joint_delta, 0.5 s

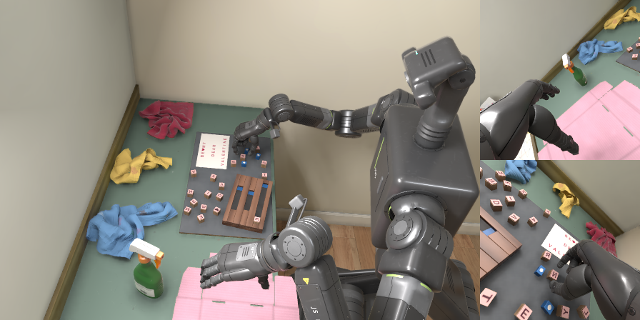R joints 22 40 -17 116 35 -79 20, 474 -261 45, 0 0 -100, 98 18 0, 16, tips 15 25 124, 15 69 126, 6 43 74, -10 40 66, -21 39 60. L joints 35 68 6 132 73 -103 37, 376 349 276, 0 0 -100, -100 0 0, 96, tips 15 12 123, 21 -106 124, 4 -106 125, -13 -107 122, -28 -104 102. Torso joints 239. Base. Camera 337 762 1014, 10 -71 -70, -97 -22 8

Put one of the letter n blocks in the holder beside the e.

R487496496488489521496501t500500500i500500500m500500500r500500500l500500500 B500500500
